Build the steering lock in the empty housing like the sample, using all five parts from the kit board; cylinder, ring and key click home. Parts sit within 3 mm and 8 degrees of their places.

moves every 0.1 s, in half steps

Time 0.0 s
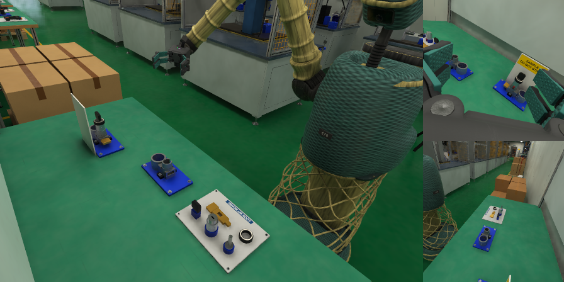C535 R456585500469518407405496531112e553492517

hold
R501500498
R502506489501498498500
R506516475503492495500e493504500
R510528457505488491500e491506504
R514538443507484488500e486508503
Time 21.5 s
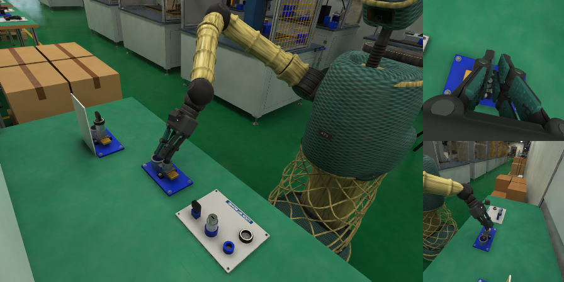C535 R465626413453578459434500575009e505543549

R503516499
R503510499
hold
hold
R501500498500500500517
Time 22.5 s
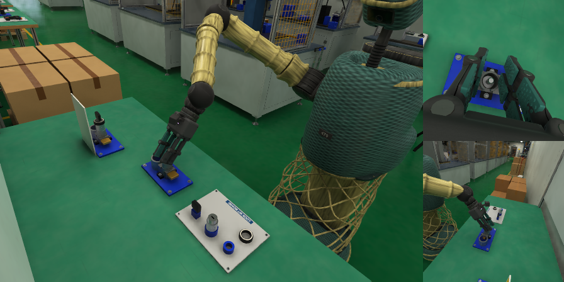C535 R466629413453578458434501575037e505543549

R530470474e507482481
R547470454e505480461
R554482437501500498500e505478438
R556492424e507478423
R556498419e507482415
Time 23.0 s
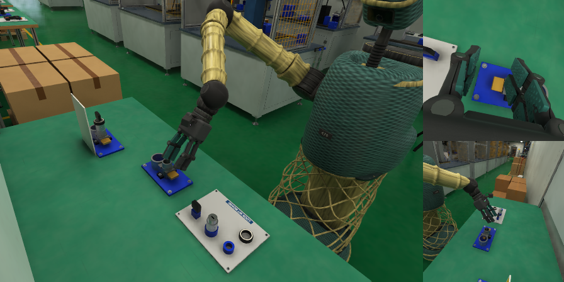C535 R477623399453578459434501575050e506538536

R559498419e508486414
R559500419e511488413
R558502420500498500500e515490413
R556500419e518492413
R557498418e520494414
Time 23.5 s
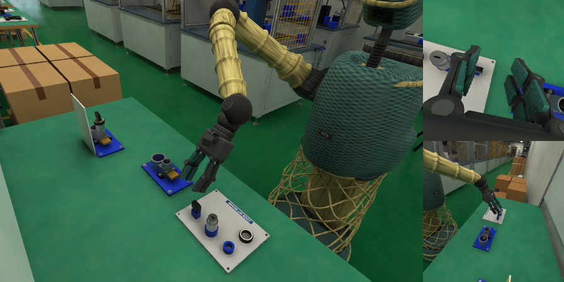C535 R491623379454579459434501575050e510534512

R557498422500500500500e520496416
R552500429e521498424
R540502442500498500500e518502439
R529508459e513506456
R516508477500500500500e507506474
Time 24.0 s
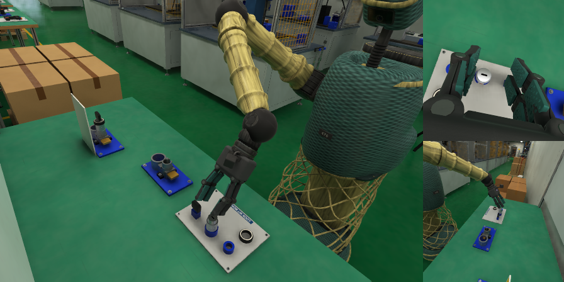C535 R504624361454579459434500575050e515534494

R508504491
hold
hold
hold
hold
R497518498500500500492
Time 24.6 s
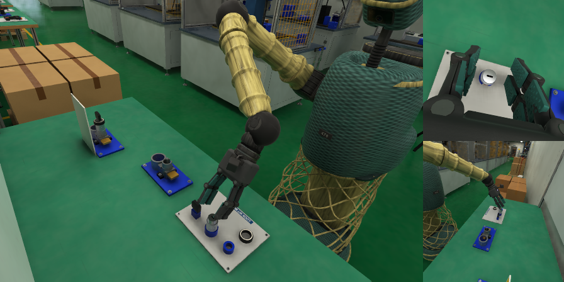C535 R506625359454579459434500575050e515535492

R491534495
R490540494499500502500
R492532493e491520488
R498518496
hold
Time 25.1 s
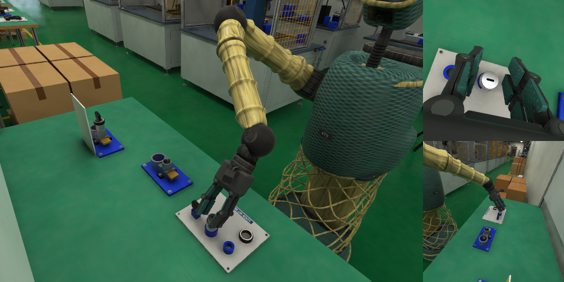C535 R504633357453578459434500575042e514539489

hold
R502498501500500500460
R500500500500500500460
R500500500500500500461
hold
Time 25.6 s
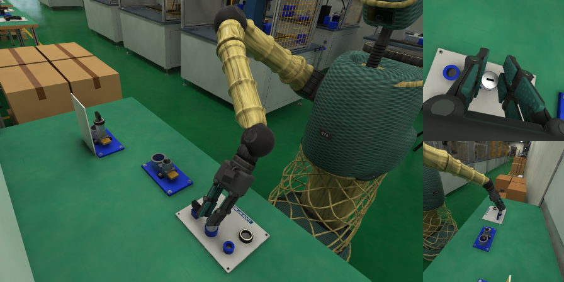C535 R504633357454578459434500575025e514539489

hold
hold
R500480500
R500458500
R497430505e507474523
R491418515e505472538
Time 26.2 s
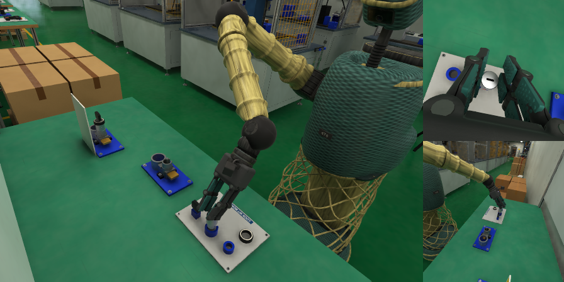C535 R504627358453578459434500575025e515535492

R474422538e499472556
R460438558e493478573
R449462572e484490584
R445484579e480502584
R441496581e480508586
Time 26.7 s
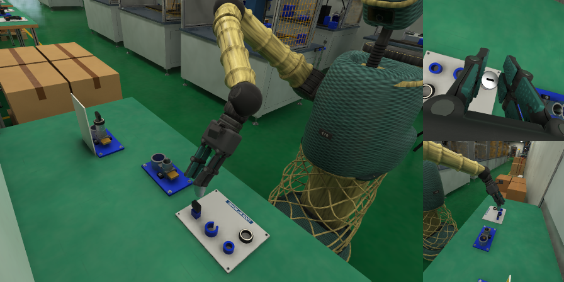C535 R493611374453578459434500575025e512531512

R442498584e483512586
R445498583e485514587
R443498582e486514585
R443500582e489516584
R444500581e492518582
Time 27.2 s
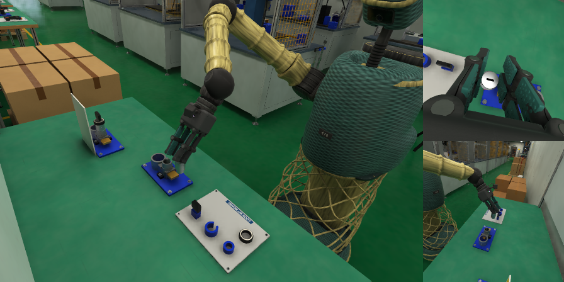C535 R477611396453578459434500575025e508535536

R448500578e496520577
R453498570e497520566
R464504551e498518550
R478508533e497514531
R489508514
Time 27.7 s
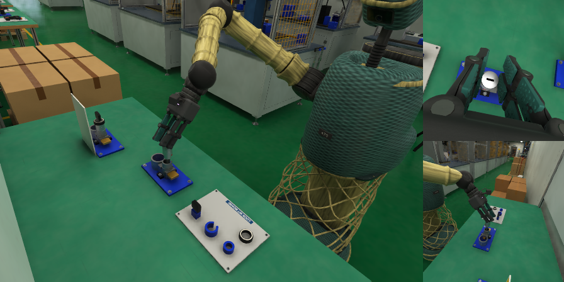C535 R466612412454578459434500575025e507540552

R498502503
hold
hold
R503504499
R503512499
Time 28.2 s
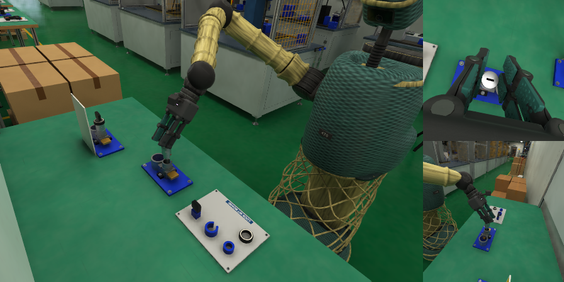C535 R465613413453578459434500575025e507540552

R503518499
R502520501
R502522501
R502522501
R503524499
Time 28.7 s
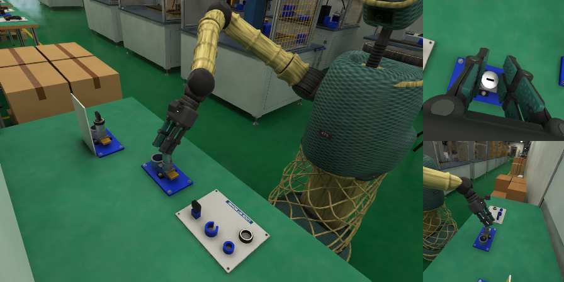C535 R465620413453578459434500575025e506542551

R503524499501500498500e491514495
R500524500
R502526501
hold
R503526499
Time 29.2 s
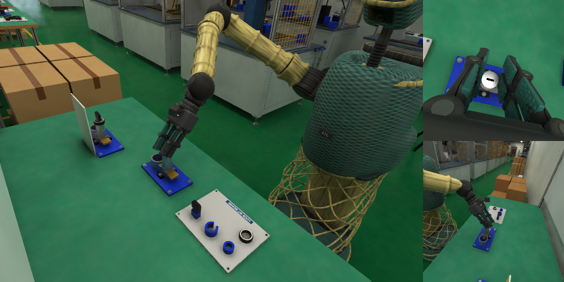C535 R465622413453578459434500575025e505543551

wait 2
R501510498
R501498498
R503494499
hold
R503494499
hold
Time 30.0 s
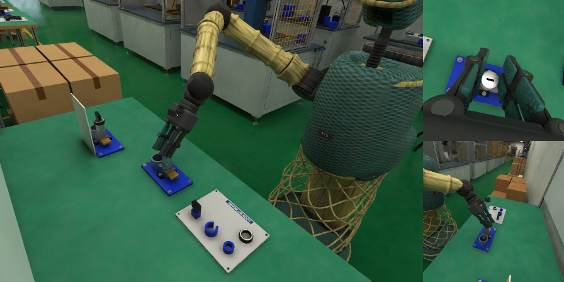C535 R465622413454579459434500575025e505542551

R503494499500500500523
hold
hold
R500502500
R500500500500500500515
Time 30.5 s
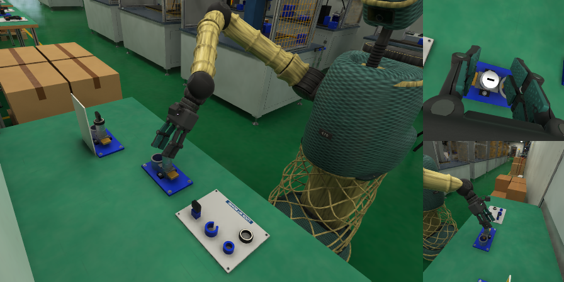C535 R465621413454579459434500575049e505542551

R510484499
R522468495e507488500
R543472475e507484481
R561484450e506478452
R571494433e506474431
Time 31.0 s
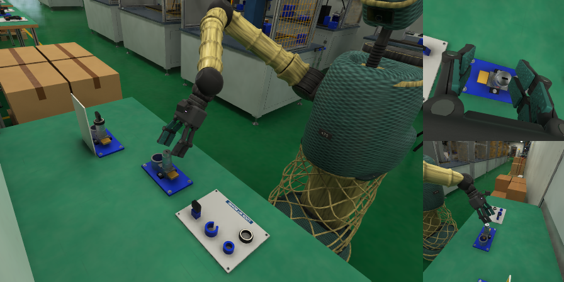C535 R474616408454579459434500575064e507538546

R576498429e509474424
R576500429e511476420
R575500431e513478421
R576500429501500498500e514480419
R576500429e516482416
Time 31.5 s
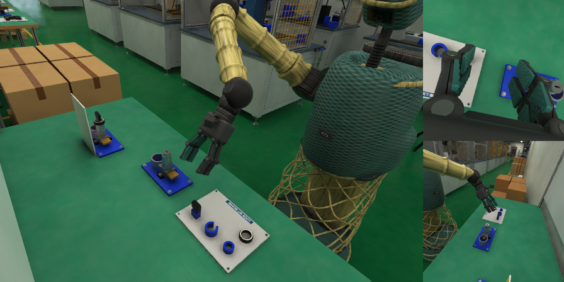C535 R494616389454579460434500575064e510532525

R573506430e517486417
R574514432e518492415
R574526432e520498414
R571534433e521502412
R569542436e518510413
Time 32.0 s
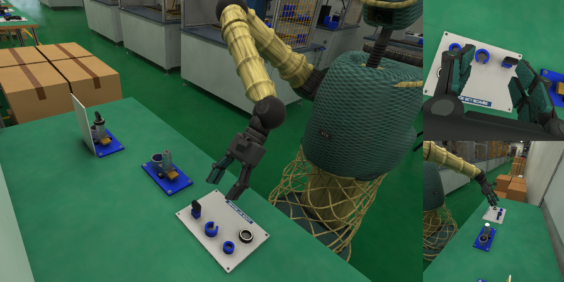C535 R514621370454579460434500575064e516530501

R566550442e517516414
R559556449e515520420
R550552456e514522431
R539540467e512520449
R527528479501500498500
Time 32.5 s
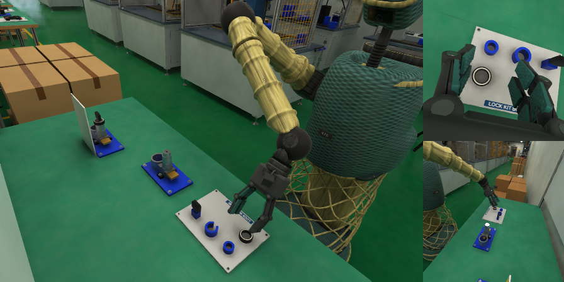C535 R528634358454579460434500575064e520535481

R513514489
hold
R500500500
hold
hold
hold
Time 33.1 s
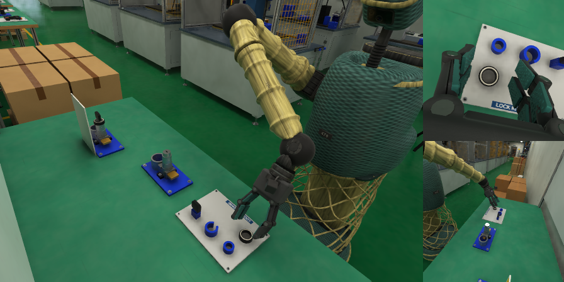C535 R530637355455580460434500575064e521536479

R495516497499500502493
R491534495
R491542492500498500500e489526487
R492534493e487526490
R497520498
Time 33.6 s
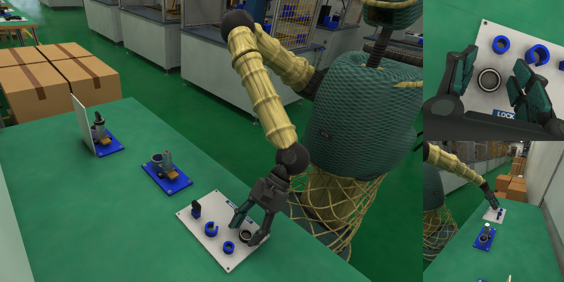C535 R528644354455580460434500575057e519540476

R500506500
hold
hold
hold
hold
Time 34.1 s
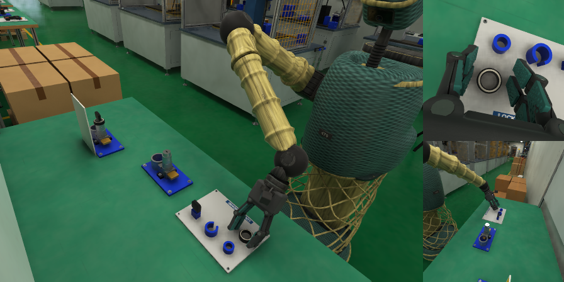C535 R528645354455580460434500575057e519541476

R500498500500500500460
R500498500500500500460
R500500500500500500460
R500500500500500500461
hold
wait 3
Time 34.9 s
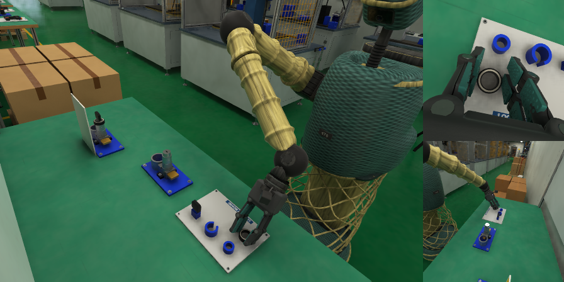C535 R528645354455580460434500575039e519541476

R493482508
R483460516
R473438526e493470550
R467424531e491468562
R457420540e492468572
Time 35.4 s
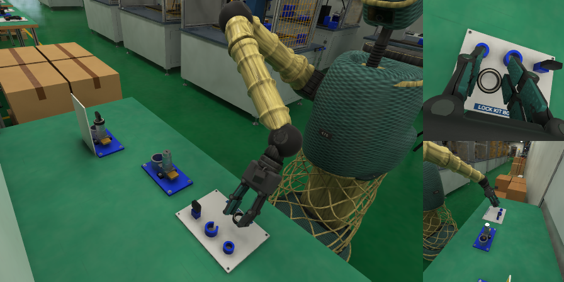C535 R521631360455580460433500575039e518535486

R450422547e492470579
R441434555e487478583
R435448561500502500500e483486586
R427466566e480498586
R425482569e478506587
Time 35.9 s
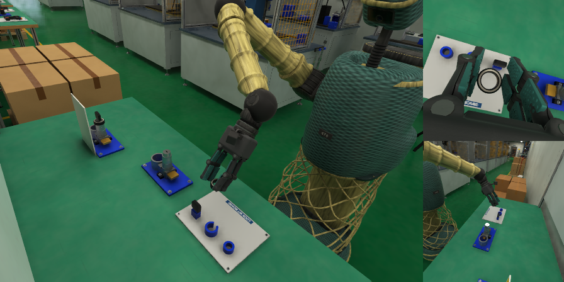C535 R504617376455579460434500575039e514530509

R424492571e477512584
R423498573e480516584
R423500573e483520583
R424500571e485520580
R422500572e487522579
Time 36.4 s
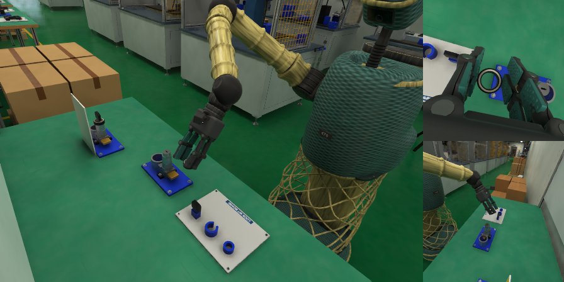C535 R483616396455579460434500575039e508534532

R424500571e489524575
R428500569e491524572
R436498559e493522561
R451504545
R468510530500502500500
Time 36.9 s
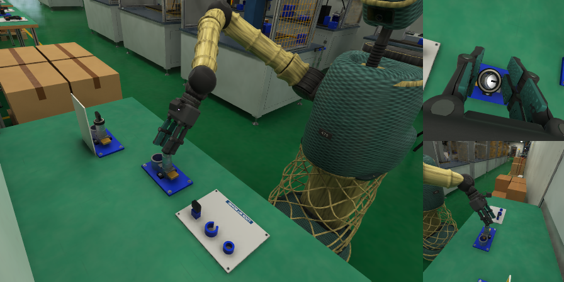C535 R466617412455580460434500575039e506541550

R485508514
hold
hold
hold
R501504498
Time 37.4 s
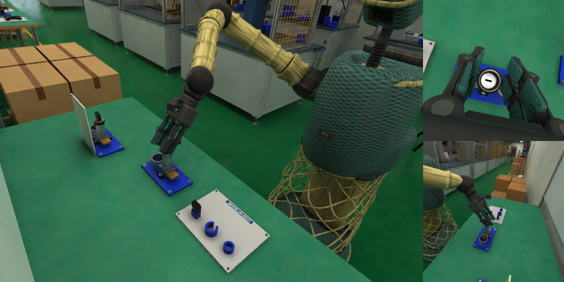C535 R465618413454579460435500576039e506541551

R501510498500498500500
R502514497
R501516498
R503518499
R501520498
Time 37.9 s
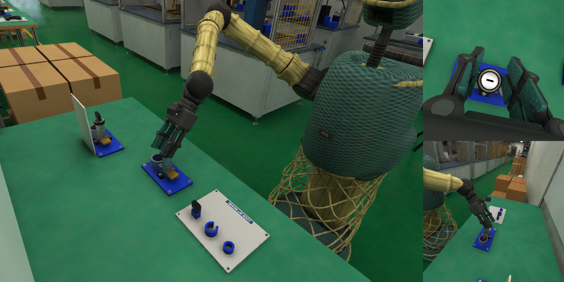C535 R465622413454579460434500575039e505542550

R501520498e495512497
R501524498e493514496
R501526498501500498500e493512496
hold
R501524498
hold
R501522498
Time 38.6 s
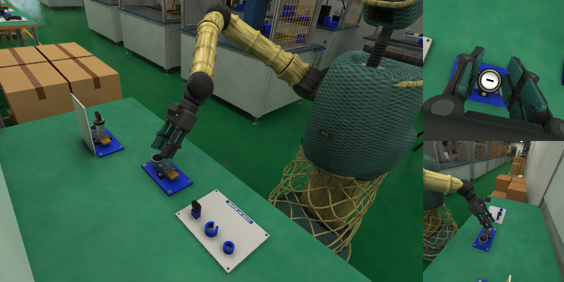C535 R465622413454579460434500575039e505543550

R501510498
R501498498
R501494498
hold
hold
R501494498500500500517
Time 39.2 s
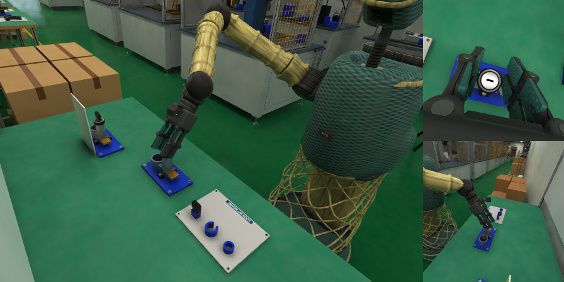C535 R465622413455580460434500575039e505543550

hold
hold
hold
R504492500
R512474500
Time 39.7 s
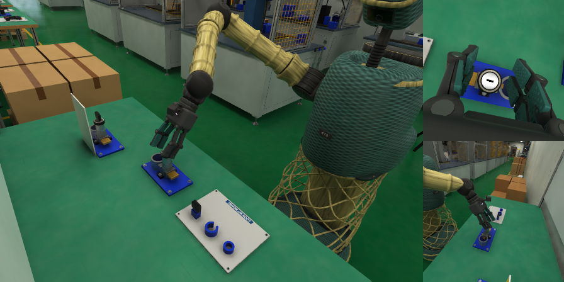C535 R465621413455580460434500575056e505542550

R524462487499500502500e509484496
R539464463e508480472
R549478438498500503500e505476445
R552492422498500503500e505476426
R554506418498500503500e503482418
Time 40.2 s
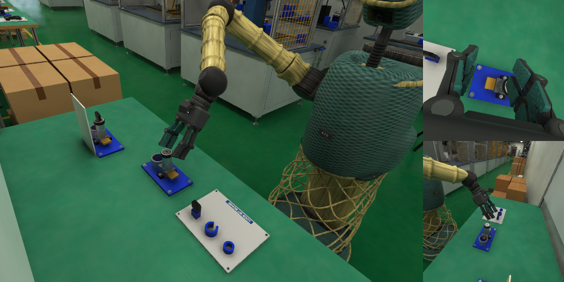C535 R475614401453578459434500575056e507536540

R554516418496500502500e504488416
R554526423496500502500e504496416
R554538425498500503500e502504415
R550544432498498503500e502508419
R544548443496498502500e501512428
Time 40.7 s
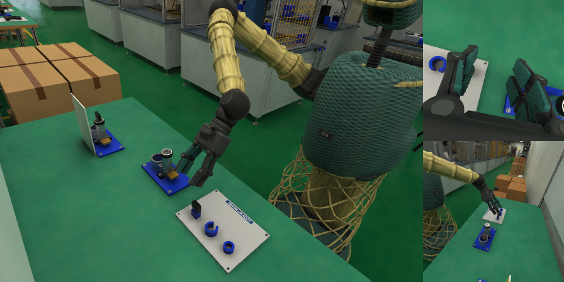C535 R490622381451576458434499575056e509535517

R534544455e499514443
R524534468499500502500e500514458
R516520482499500502500
hold
R503500499
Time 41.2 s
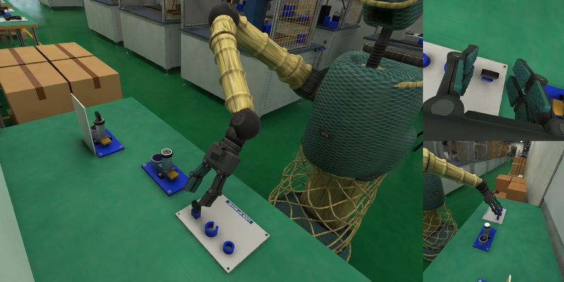C535 R495629373450575457434500575056e509538507

hold
hold
hold
R495516497500500500492
R491534495
